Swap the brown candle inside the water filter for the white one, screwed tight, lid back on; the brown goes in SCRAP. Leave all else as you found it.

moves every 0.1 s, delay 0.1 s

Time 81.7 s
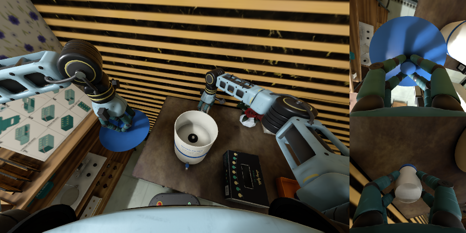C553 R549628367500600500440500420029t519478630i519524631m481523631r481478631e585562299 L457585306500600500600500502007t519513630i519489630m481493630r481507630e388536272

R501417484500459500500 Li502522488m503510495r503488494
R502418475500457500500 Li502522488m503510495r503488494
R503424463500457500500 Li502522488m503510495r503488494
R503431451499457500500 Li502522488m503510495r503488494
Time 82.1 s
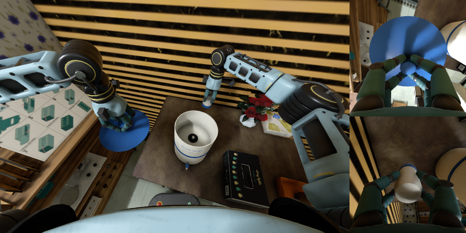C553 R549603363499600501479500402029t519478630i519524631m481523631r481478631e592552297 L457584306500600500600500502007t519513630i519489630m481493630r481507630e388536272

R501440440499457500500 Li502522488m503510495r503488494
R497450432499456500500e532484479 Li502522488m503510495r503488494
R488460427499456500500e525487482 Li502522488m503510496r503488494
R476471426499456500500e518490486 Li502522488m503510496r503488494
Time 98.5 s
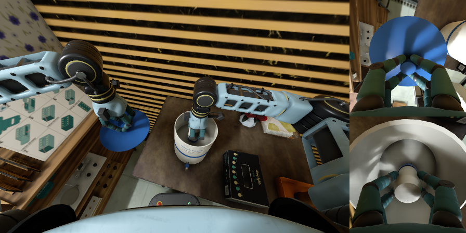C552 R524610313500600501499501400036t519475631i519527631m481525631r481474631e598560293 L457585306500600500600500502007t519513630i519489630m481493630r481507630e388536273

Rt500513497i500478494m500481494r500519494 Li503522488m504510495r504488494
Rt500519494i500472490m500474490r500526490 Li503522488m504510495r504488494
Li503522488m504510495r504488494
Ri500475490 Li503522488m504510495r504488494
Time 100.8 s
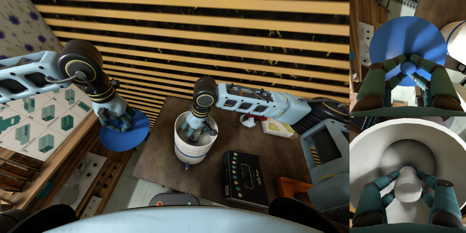C552 R524610313500600500404500471030t519477630i519524631m481523630r481478630e598562293 L457585306500600500600500502007t519513630i519489630m481493630r481507630e389536273

R500500499500578500500e499504500 Li503522488m504510495r504488494
R500500499500578500500 Li503522488m504510495r504488494
R500500499500578500500 Li503522488m504510495r504488494
R500500499500578500500 Li503522488m504510495r504488494
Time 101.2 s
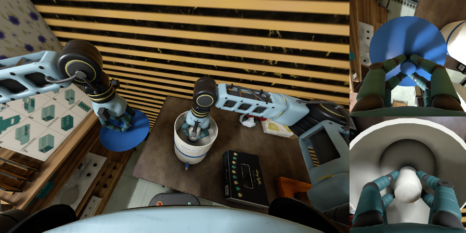C552 R524610314500600500414500551030t519477630i519524631m481523630r481478630e597563293 L457584306500600500600500502007t519513630i519489630m481493630r481507630e388536273

R500500499500578500500 Li503522488m504510495r504488494
R500500499500579500500e500505499 Li503522488m504510496r504488494
R500500499501579500500 Li503522488m504510496r504488494
R500500499501579500500 Li503522488m504510495r504488494
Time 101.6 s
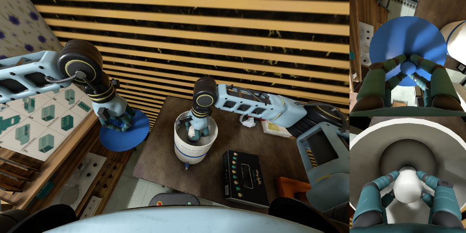C552 R524611313500600500480500598030t519477630i519524631m481523630r481478630e597565293 L457585306500600500600500502007t519513630i519489630m481493630r481507630e388536273

R499500499501578500500 Li503522488m504510495r504488494
R499500499500578500500 Li503522488m504510495r504488494
R499500499500578501500e497505500 Li503522488m504510495r504488494
R500500500500578501500 Li503522488m504510495r504488494
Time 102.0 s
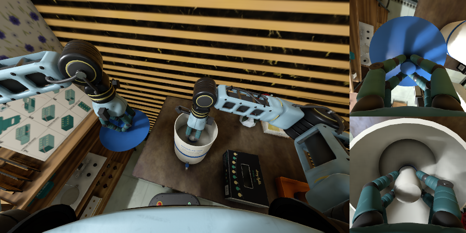C552 R524611313500600500559500581030t519477630i519524631m481523630r481478630e596567292 L457585306500600500600500502007t519513630i519489630m481493630r481507630e388536273

R500500500501572500500 Li503522488m504510495r504488494
R500500500501561500500 Li503522488m504510495r504488494
R500500500500545500500t500512497i500481494m500482494r500518494 Li503522488m504510495r504488494
R500500500500527500500t500500501i500500499m500500499r500499500 Li503522488m504510495r504488494
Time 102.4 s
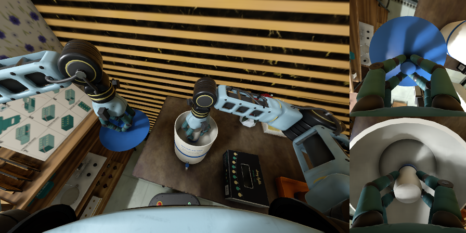C552 R525611313500600500597500524031t519477630i519524631m481523630r481478630e597569292 L457584306500600500600500502007t519513630i519489630m481493630r481507630e389536273

R500500500500512500500t500498500i500502500m500502500r500498500 Li503522488m504510495r504488494
R500500500500501500500t500496500i500504500m500504500r500496500 Li503522488m504510495r504488494
R500500500500489500500t500494499i500506500m500506500r500493500 Li503522488m504510495r504488494
R500500499500475500500t499493500i500506500m500507500r500492500 Li503522488m504510495r504488494
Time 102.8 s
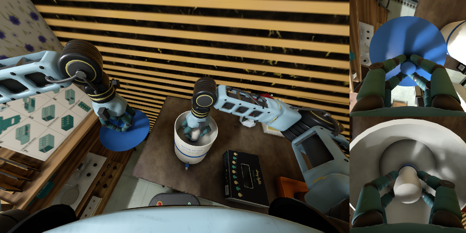C552 R524611314500600500599500517039t519473630i519528631m481527631r481473631e596569292 L457585306500600500600500502007t519513630i519489630m481493630r481507630e389536273

R500500499500458500500t499496500 Li503522488m504510495r504488494
R500499498500441500500t499498501m500503501r500497501e503493501 Li503522488m504510495r504488494
R501499499500429500500t500500501i500500501m500501501r500500501 Li503522488m504510495r504488494
R501499499500422500500 Li503522488m504510495r504488494
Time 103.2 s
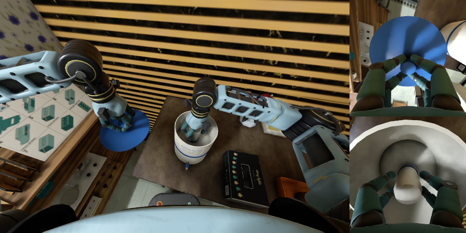C552 R524611313500600500577500564048t518468631i519532631m481532631r481468631e597568292 L457585306500600500600500502007t519513630i519489630m481493630r481507630e389536273

R501500499500419500500r500501500 Li503522488m504510495r504488494
R500499499500417500500e503492501 Li503522488m504510495r504488494
R500499499500417500500 Li503522488m504510495r504488494
R500499499500417500500 Li503522488m504510495r504488494
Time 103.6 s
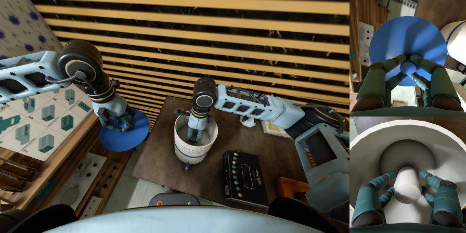C552 R524611313500600500500500600047t519469631i519531632m481532631r481469631e597565292 L457585306500600500600500502007t519513630i519489630m481493630r481507630e388536273

R501499499500417500500 Li503522488m504510495r504488494
R501500499500417500500 Li503522488m504510495r504488494
R501500499500416500500e501492501 Li503522488m504510495r504488494
R500500499500416500500 Li503522488m504510495r504488494
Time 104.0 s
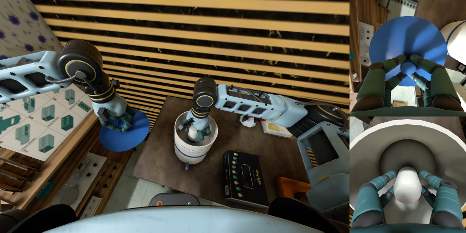C552 R524611313500600500423500564046t519469631i519531632m481532631r481469631e598564292 L457585306500600500600500502007t519513630i519489630m481493630r481507630e388536273

R500499499500417499500 Li503522488m504510495r504488494
R500500499500417499500 Li503522488m504510495r504488494
R500499499500417499500 Li503522488m504510495r504488494
R501500499500417500500 Li503522488m504510495r504488494
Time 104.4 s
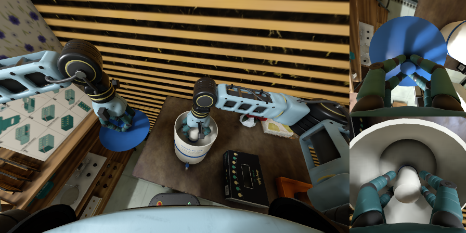C552 R524611313500600501402500481046t519469631i519531632m481532631r481469631e598562293 L457584306500600500600500502007t519513630i519489630m481493630r481507630e389536273

R501500499499417500500e500493501 Li503522488m504510495r504488494
R501500499500417500500 Li503522488m504510495r504488494
R500499499500422499500t500505500i500494500m500495500r500505500 Li503522488m504510495r504488493
R500499499500433500500 Li503522488m504510495r504488493
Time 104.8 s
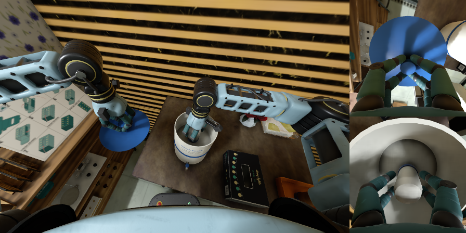C552 R524611314500600500452500412045t519469631i519530632m481531631r481469631e598560293 L457585306500600500600500502007t519513630i519489630m481493630r481507630e388536273

R500499498500449500500t500505500i500494500m500494500r500505500 Li503522488m504510495r504488494
R500500498500466500500t500505500i500494500m500494500r500506500 Li503522488m504509495r504488494
R501500499500480500500t500505500i500498500m500494500r500505500 Li503522488m504509495r504488494
Rt500501500i500499499m500494500r500506500 Li503522488m504509495r504488494
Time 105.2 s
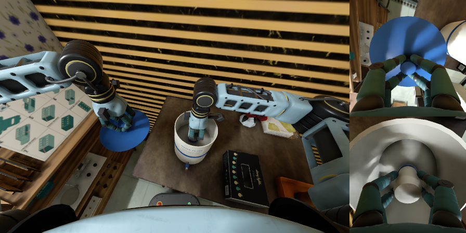C552 R524611313500600500496500400035t519475631i519526632m481525632r481475632e598560293 L457585306500600500600500502007t519513630i519489630m481493629r481507629e388536273

Rt500505499i500489497m500491498r500508498 Li503522488m504510495r504488494
Rt500514495i500475491m500478492r500521492 Li503522488m504510496r504488494
Rt500518493i500470488m500472488r500527489 Li503522488m503510496r504488494
Rt500520492i500468486m500470486r500530487 Lt499487494i503522488m503510496r504488494
R500499499t499517494i500471488m500472488r500527489 Li503522488m504510495r504488494
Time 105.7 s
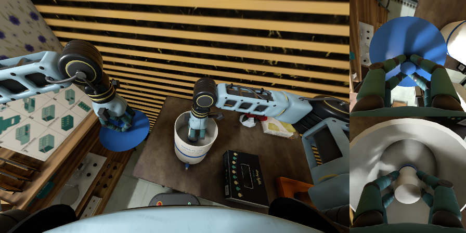C552 R524611313500600500500500400030t519478630i519524631m481523631r481477631e598560293 L457585306500600500600500502007t519512630i519489630m481493630r481507629e389536273

R500499499501506500500t499515495i500472489m500474490r500525490 Li503522488m504510495r504488494
R500499499501517500500 Li503522488m504510496r504488495
R500499499501534500500 Li503522488m504510496r504488495
R500499499500551500500e498500501 Li503522488m504510496r504488495
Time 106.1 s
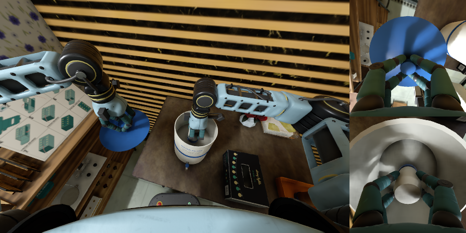C552 R524611313500600500486500401030t519477630i519524631m481523631r481477631e598560293 L457585306500600500600500502007t519512630i519489630m481493630r481507630e388536273

R500499499500563500500 Li503522488m504510495r504488494
R500499499500570500500t499518493i500469486m500471487r500529487 Li503522488m504510495r504488494
R500499499500573500500t499521492i500466484m500468485r500532485 Li503522488m504510495r504488494
R500499499500574500500t499523490i500463481m500465482r500535482 Li503522488m504510495r504488494
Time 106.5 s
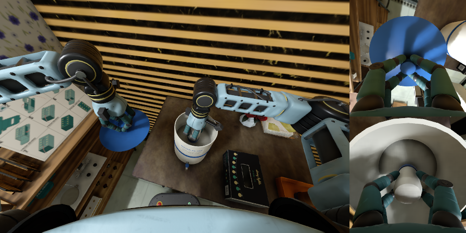C552 R524611313500600500426500433030t519477630i519523631m481523631r481477631e598561293 L457585306500600500600500502007t519512630i519489630m481493630r481507630e388536273

R500499499501574500500 Li503522488m504510495r504488494
R500499499501574500500e499503500 Li503522488m504510495r504488494
R500499499501575500500 Li503522488m504510495r504488494
R500499499500575500500 Li503522488m504510495r504488494
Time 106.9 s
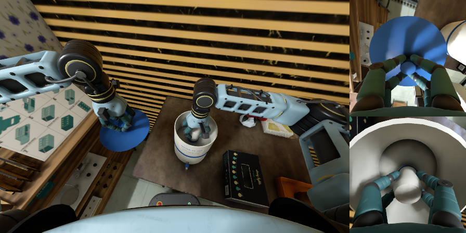C552 R524611313500600500400500506029t519478630i519523631m481523631r481477631e598562293 L457584306500600500600500502007t519512630i519489630m481493630r481507630e388536273

R500499499500575500500 Li503522488m504510495r504488494
R500499499500574500500 Li503522488m504510495r504488494
R500499499500574500500e498504500 Li503522488m504510495r504488494
R500499499500574500500 Li503522488m504510495r504488494
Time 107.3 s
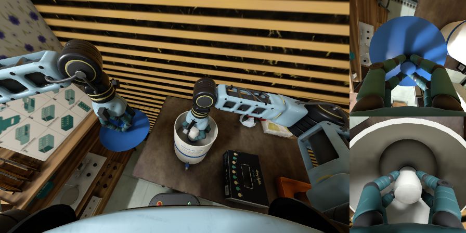C552 R524611313500600500434500575029t519478630i519523631m481523631r481477631e597564293 L457584306500600500600500502007t519512630i519489630m481493630r481507630e388536273

R500499499501575500500 Li503522488m504510495r504488494
R500499499501575500500 Li503522488m504510495r504488494
R500499499501571500500 Li503522488m504510495r504488494
R500499499500565500500e499503500 Li503522488m504510495r504488494
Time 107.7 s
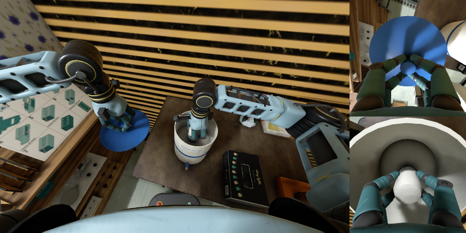C552 R524611313500600500507500600029t519478630i519523631m481523631r481477631e597566292 L457585306500600500600500502007t519512630i519489630m481493630r481507630e388536273

R500499499500555500500 Li503522488m504510495r504488494
R500499499500546500500 Li503522488m504510495r504488494
R500499499500537500500 Li503522488m504510495r504488494
R500499499500529500500 Li503522488m504510495r504488494
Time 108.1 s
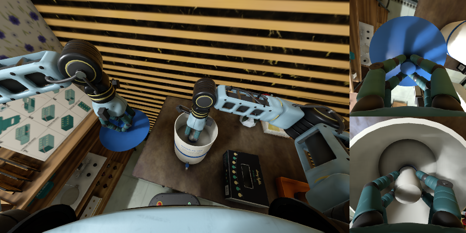C552 R524611313501600500557500582029t519478630i519523631m481523631r481477631e597567292 L457585306500600500600500502007t519512630i519489630m481493630r481507630e388536273

R500499499501523500500t499517494i500471488m500472488r500528488 Li503522488m504510495r504488494
R500499499501518500500i500472488r500527488 Li503522488m504510495r504488494
R500499499501516500500t500519493i500468486m500469486r500530486 Lt498488495i503522488m504510495r504488494
R500499499500514500500t500521492i500465483m500466483r500534483 Li503522488m504510495r504488494
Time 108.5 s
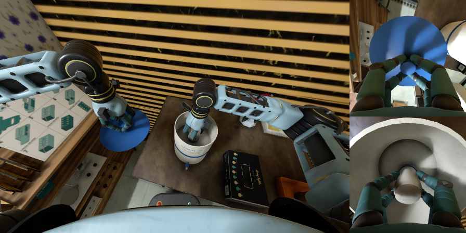C552 R524611313501600500574499567030t519477630i519523631m481523631r481477631e597568292 L457585306500600500600500502007t519512630i519489630m481493630r481507630e388536273

R500499499500514500500t500523491i500464482m500465482r500535482 Li503522488m504510495r504488494
R500499499500513500500 Li503522488m504510495r504488494
R500499499500512500500t499522491 Li503522488m504510495r504488494
R500499499500510500500 Li503522488m504510495r504488494
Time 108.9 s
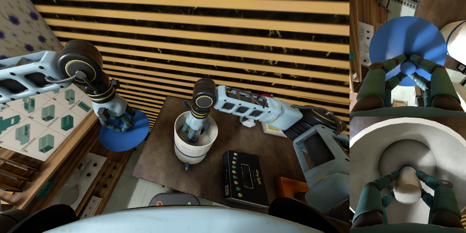C552 R524611313501600500582499557029t519478630i519523631m481523631r481477631e596568292 L457585306500600500600500502007t518513630i519489630m481493630r481507630e388536273

R500498499500508500500 Li503522488m504510495r504488494
R500498499500506500500 Li503522488m504510495r504488494
R500499499500506500500 Li503522488m504510495r504488494
R500499499500506500500 Li503522488m504510495r504488494
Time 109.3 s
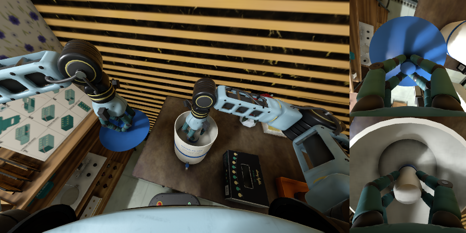C552 R524611313501600500586499551030t519477630i519523631m481523631r481477631e596568292 L457585306500600500600500502007t518513630i519489630m481493630r481507630e388536273

R500499499500506500500 Li503522488m504510495r504488494
R500498499500505500500 Li503522488m504510495r504488494
R500498499500505500500 Li503522488m504510495r504488494
R500498499500505501500 Li503522488m504510495r504488494
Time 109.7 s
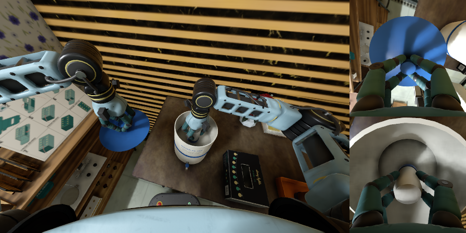C552 R524611313501600500588499547030t519477630i519523631m481523631r481477631e596569292 L457585306500600500600500502007t518513630i519489630m481493630r481507630e388536273

R500499499501506501500 Li503522488m504510495r504488494
R500499499501506500500 Li503522488m504510495r504488494
R500499499500500500500 Li503522488m504510495r504488494
Li503522488m504510495r504488494
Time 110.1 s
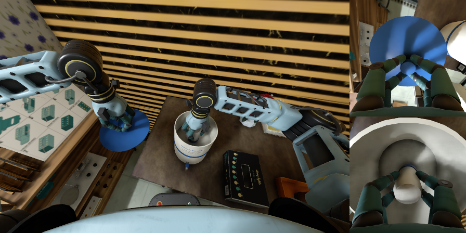C552 R524611313500600500589499545030t519477630i519523631m481523631r481478631e596569292 L457585306500600500600500502007t518513630i519489630m481493630r481507630e388536273

Li503522488m504510495r504488494
Li503522488m504510495r504488494
Li503522488m504510495r504488494
Rt500519493i501469486m501469485r501530486 Li503522488m504510495r504488494
Rt500508498i500486496m500486496r500514496 Li503522488m504510495r504488494
Rt500499500i500501500m500501500r500499500 Li503522488m504510495r504488494
Rt500497500i500503500m500503500r500497500 Li503522488m504510495r504488494
Rt500496500i500504500m500504500r500496500 Li503522488m504510495r504488494
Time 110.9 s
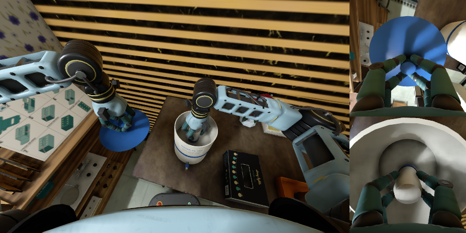C552 R524611313500600500589500546034t519475630i519525631m481526631r481475631e596569292 L457585306500600500600500502007t518513630i519489630m481493630r481507630e388536273

Rt500494500i500507500m500506500r500493500 Li503522488m504510495r504488494
Rt500494501i500507500m500506500r500493500 Li503522488m504510495r504488494
Rt500497501i500504500m500504500r500495500 Li503522488m503510495r504488494
Rt500497500i500503500m500504500r500496500 Li503522488m503510495r504488494
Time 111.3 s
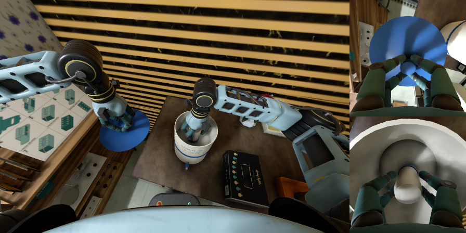C552 R524611313500600500589500545047t519469631i519532631m481531631r481469631e597569292 L457585306500600500600500502007t518513630i519489630m481493630r481507630e389536273

R501498498t500494500i500505500m500506500r500494500 Li503522488m503510495r504488494
R501495498i500505500 Li503522488m503510495r504488494
R501490499 Li503522488m503510495r504488494
R500483499 Li503522488m503510495r504488493
R501470499e500477506 L506499499i503522488m503510495r504488493
